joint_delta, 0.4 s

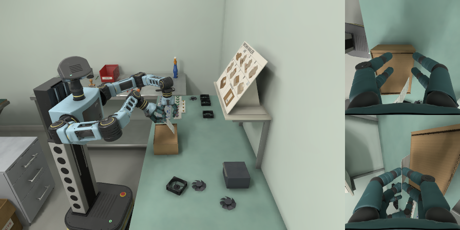R joints 100 7 -87 100 -128 85 83, 510 92 993, 73 16 -67, -65 -14 -75, 0, tips 18 -6 131, 19 5 131, -19 4 130, -19 -7 130. L joints 99 45 -84 90 -87 100 57, 520 217 955, 5 2 -100, 98 20 5, 40, tips 19 28 131, 19 -28 131, -19 -28 132, -19 28 131. Torso joints 587. Base. Camera 805 -1079 1698, -17 85 -49, 98 19 -3

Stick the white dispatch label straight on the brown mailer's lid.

R500503500503500500500500t500511495i500485493m500488494r500514492 L500498500499500500501499t500500500i500500500m500500500r500500500 B494495493
